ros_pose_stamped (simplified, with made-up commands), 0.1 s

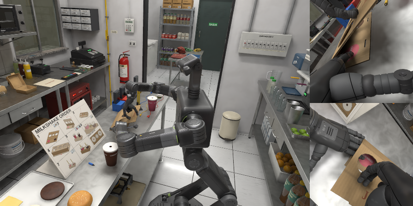R 370 -262 987, -50 3 -86, 86 -5 -50, 51, tips 15 13 125, 23 79 125, 6 80 125, -10 40 66, -22 39 59. L 450 -161 852, 5 -14 -99, -33 93 -14, 96, tips 115 7 57, 28 -143 97, 3 -156 98, -17 -147 95, -42 -127 80. Base. Camera 221 1055 1709, 0 -91 -42, -100 -1 4
right_pose: {position: {x: 0.3698, y: -0.2617, z: 0.9869}, orientation: {x: -0.701, y: -0.664, z: 0.178, w: 0.190}}
right_gripper: {position: 0.0511}
right_thumb: {thumb_x: 0.0151, thumb_y: 0.0133, thumb_z: 0.1248}
right_index: {index_x: 0.0233, index_y: 0.0789, index_z: 0.1254}
right_middle: {middle_x: 0.0059, middle_y: 0.0798, middle_z: 0.1255}
right_ring: {ring_x: -0.0101, ring_y: 0.0404, ring_z: 0.0663}
right_little: {little_x: -0.0217, little_y: 0.0387, little_z: 0.0594}
left_pose: {position: {x: 0.4497, y: -0.1609, z: 0.8519}, orientation: {x: -0.171, y: 0.983, z: -0.071, w: 0.013}}
left_gripper: {position: 0.0960}
left_thumb: {thumb_x: 0.1155, thumb_y: 0.0074, thumb_z: 0.0570}
left_index: {index_x: 0.0277, index_y: -0.1433, index_z: 0.0972}
left_middle: {middle_x: 0.0032, middle_y: -0.1561, middle_z: 0.0981}
left_ring: {ring_x: -0.0166, ring_y: -0.1470, ring_z: 0.0952}
left_little: {little_x: -0.0423, little_y: -0.1268, little_z: 0.0798}
base: {forward: 0.0000, left: 0.0000, turn_left: 0.000}

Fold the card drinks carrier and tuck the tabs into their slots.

right_pose: {position: {x: 0.3860, y: -0.2626, z: 0.9779}, orientation: {x: -0.701, y: -0.664, z: 0.178, w: 0.190}}
right_gripper: {position: 0.0538}
right_thumb: {thumb_x: 0.0150, thumb_y: 0.0133, thumb_z: 0.1248}
right_index: {index_x: 0.0244, index_y: 0.0833, index_z: 0.1256}
right_middle: {middle_x: 0.0068, middle_y: 0.0811, middle_z: 0.1256}
right_ring: {ring_x: -0.0102, ring_y: 0.0405, ring_z: 0.0663}
right_little: {little_x: -0.0214, little_y: 0.0386, little_z: 0.0593}
left_pose: {position: {x: 0.4471, y: -0.1587, z: 0.8447}, orientation: {x: -0.166, y: 0.985, z: -0.047, w: 0.011}}
left_thumb: {thumb_x: 0.1154, thumb_y: 0.0083, thumb_z: 0.0571}
left_index: {index_x: 0.0277, index_y: -0.1303, index_z: 0.1092}
left_middle: {middle_x: 0.0062, middle_y: -0.1471, middle_z: 0.1071}
left_ring: {ring_x: -0.0156, ring_y: -0.1500, ring_z: 0.0902}
left_little: {little_x: -0.0383, little_y: -0.1238, little_z: 0.0847}
